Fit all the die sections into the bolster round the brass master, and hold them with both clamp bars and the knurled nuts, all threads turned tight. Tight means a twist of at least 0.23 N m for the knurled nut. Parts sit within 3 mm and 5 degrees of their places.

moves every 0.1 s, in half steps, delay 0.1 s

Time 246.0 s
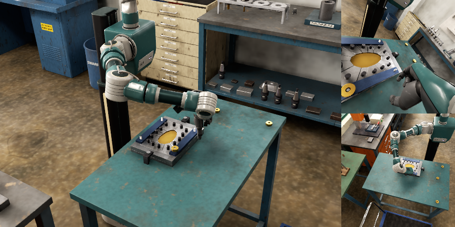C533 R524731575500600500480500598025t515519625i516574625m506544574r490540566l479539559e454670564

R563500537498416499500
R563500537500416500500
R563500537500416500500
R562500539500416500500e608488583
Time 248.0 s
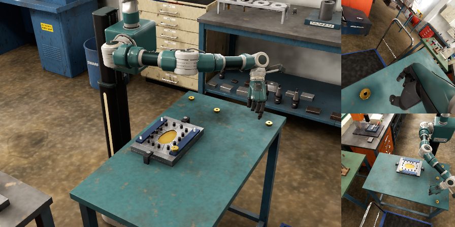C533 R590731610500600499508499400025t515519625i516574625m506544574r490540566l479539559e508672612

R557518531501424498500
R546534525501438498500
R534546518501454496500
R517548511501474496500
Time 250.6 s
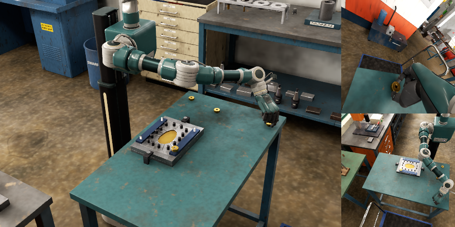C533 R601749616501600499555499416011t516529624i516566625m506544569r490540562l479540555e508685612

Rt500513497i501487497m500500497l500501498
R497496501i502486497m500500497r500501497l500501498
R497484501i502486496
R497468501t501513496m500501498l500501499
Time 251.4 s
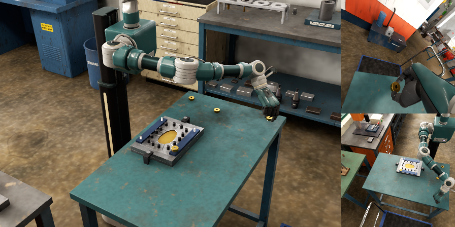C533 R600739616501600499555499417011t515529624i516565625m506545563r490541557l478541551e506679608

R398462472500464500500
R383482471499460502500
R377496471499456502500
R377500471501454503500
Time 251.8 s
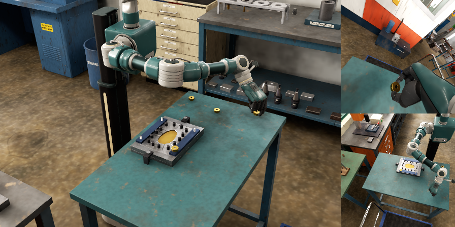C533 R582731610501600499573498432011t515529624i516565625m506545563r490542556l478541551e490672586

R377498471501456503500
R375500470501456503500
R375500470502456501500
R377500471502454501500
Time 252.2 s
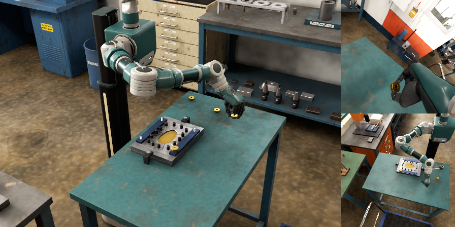C533 R553731603501600499592499461011t515529624i516565625m506545563r490542556l478541551e457671565

R379500471500456500500
R383500471499458502500
R394500475501462503500
R412500479502466501500
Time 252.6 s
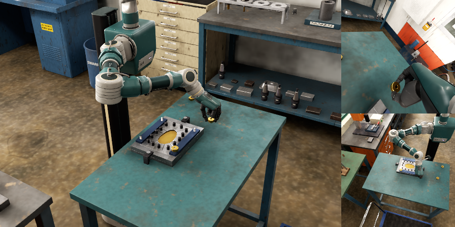C533 R532731597501600499599499486011t515529624i516565625m506545563r490542556l478541551e434672561

R439510487502476501500
R462518493499486502500
R484516498499494502500
hold
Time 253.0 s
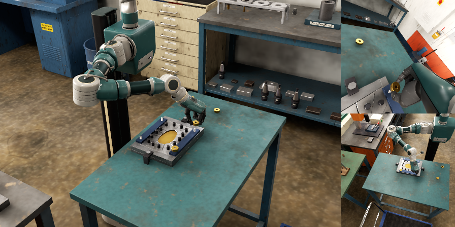C533 R518733593501600500600499504011t515529624i516565625m506545563r490542556l478541551e417674561

R497500501
hold
hold
hold
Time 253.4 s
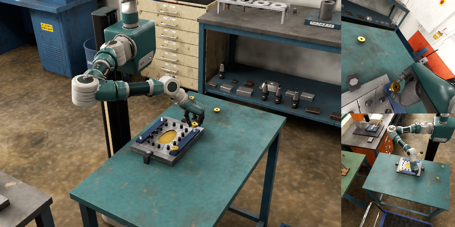C533 R517734593500600500600500505011t515529624i516565625m506545563r490542556l478541551e416675562

R501504504
R501508504
R501508503
R499504502
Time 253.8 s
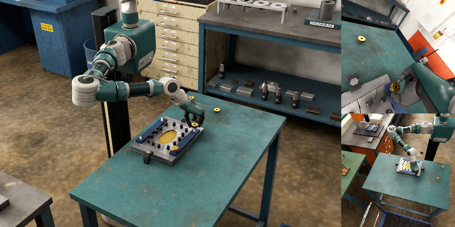C533 R517735593500600500600500505011t515529624i516565625m506545563r490542556l478541551e416675561

R499504502
R499506504
R499506504
R499508504
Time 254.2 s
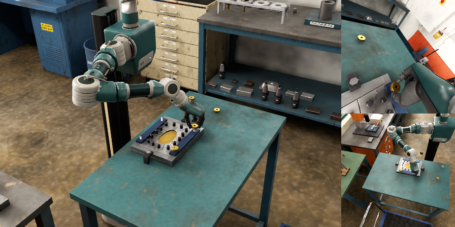C533 R517736593500600500600500505011t515529624i516565625m506545563r490542556l478541551e416675561

R499508502
R499508502
R499504502
hold
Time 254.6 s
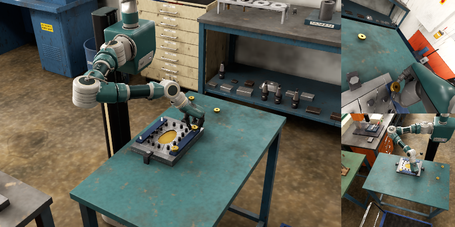C533 R517738593501600500600499505011t515529624i516565625m506545563r490542556l478541551e416676561

hold
R499500504500518500500t502516495i502485495r500501500
R499498504500538500500i502484495
R499498504500564500500
R499500504500584500500
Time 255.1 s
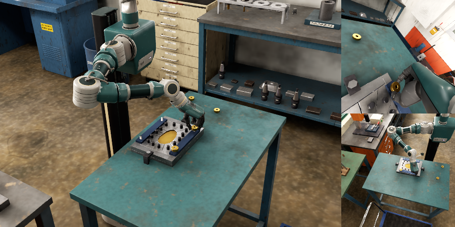C533 R517738593501600500600499493011t515529624i516565625m506545563r490543556l478542551e417676561

R499500504500600500500
R501500504499612502500
R501498504499620502500e628502505
R501498504497624501500
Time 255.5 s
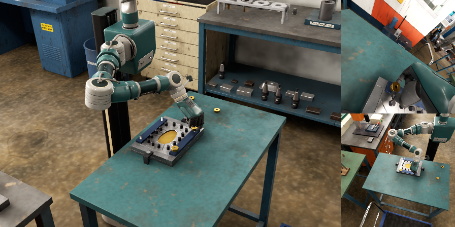C533 R517738593501600501566500425011t515529624i515565625m506545563r490543556l478542551e438678561

R501498504497624501500e627494524
R500500506499624502500
R500498506499622502500
R500500506501622503500
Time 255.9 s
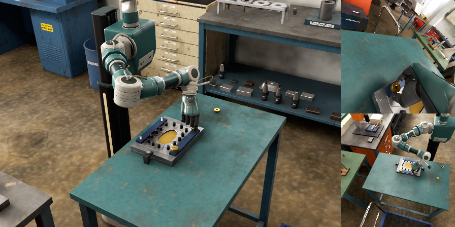C533 R517738593502600500485500401011t514529624i515565625m506545563r490543556l478542551e460679566

R502498507501624503500
R502498505501626503500
R501498504501624503500
R501498503502624501500
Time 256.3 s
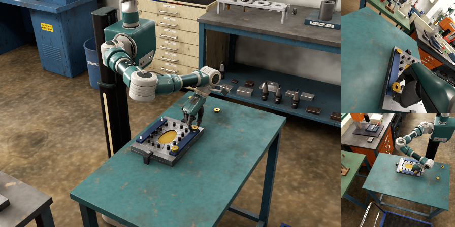C533 R517738593501600499415500448011t515529624i515565625m506545563r490543556l478542551e469675570

R501498503502624501500
R501498503501624498500
R501498503501624498500
R501498503503624499500
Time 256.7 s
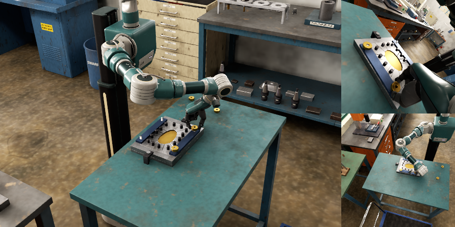C533 R517739593501600498402501521011t515529624i515565625m506545563r490543556l478542551e467679569

R501498503503624499500
R501498503503624499500
R499498502501624498500
R499498502501624498500
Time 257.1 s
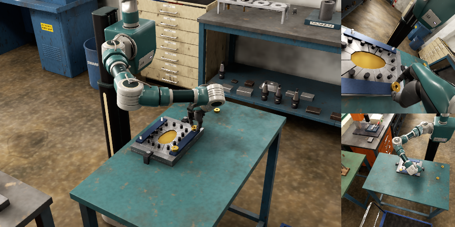C533 R518739593500600498453501588011t515529624i515565625m506545563r490543556l478542551e453681564

R499498502501624498500
R499498502501624498500
R499498504501614496500
R501498504501596496500
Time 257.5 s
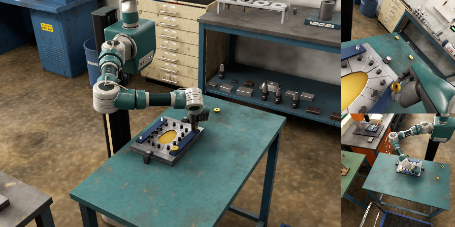C533 R518739593499600499547502588011t514529624i515565625m506545563r490543556l478542551e427680560

R501498504501582498500
R501498504501566498500
R501498504501538498500
R501498504501514498500
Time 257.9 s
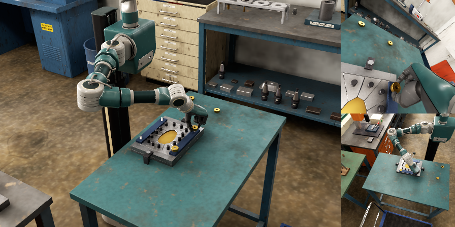C533 R518739593500600500583500556011t514529624i515565625m506545563r490543556l478542551e419679561

Rt504517496
hold
R500498506499494497500t502510498i501491498
R500496506499484497500t500502499i500499499
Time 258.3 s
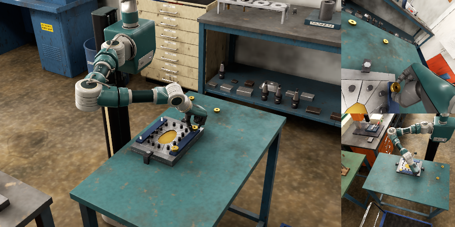C533 R518738593500600500587500550011t514528624i515564625m506545563r490543556l478542551e418679561

R500496506500464500500t500500499i500501500
R501496504500436500500t500499499i500502500
R501496503500412500500t500499499i500502500e558526498
R501498503501394498500t500498500i500503500
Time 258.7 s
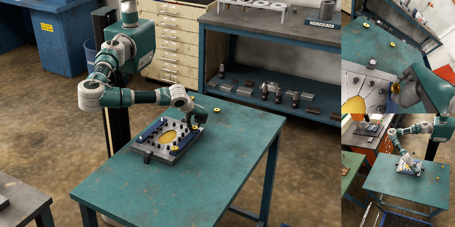C533 R517738594500600500572500570014t514526624i515566625m506545563r490543556l478542551e422680561

R501500504501382498500i500503500
R501498504500376500500t499499500
R501498504500374500500t500499500m500499503r500499502l500499501e615496516
R501496504500374500500i500501500m500499507r500497504l500499503
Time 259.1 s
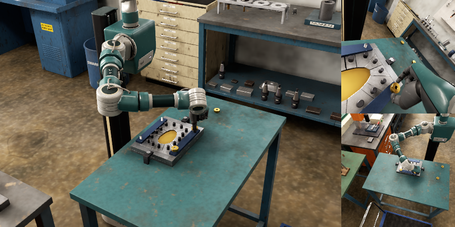C533 R518739594501600499500501600018t514524624i515569625m506545563r490543556l478542551e440685561

R499496504498374499500r500498506
R499498504498374499500m500500506r500500504l501498504e588464527
R499498504498376499500m500500504r500500502l501499505
R501496504498376499500t501500501m500500502r500500502
